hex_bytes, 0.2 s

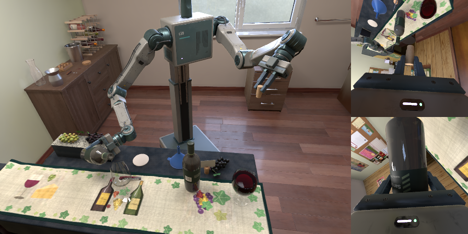R -466 742 733, -80 17 -58, 39 87 -29, 83. L 306 410 730, -60 71 -38, 54 0 -84, 21. Camera 923, -4 59 81, 100 7 0

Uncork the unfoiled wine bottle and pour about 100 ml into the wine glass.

7CB7477F685D8066BF573800800800800800800FFF
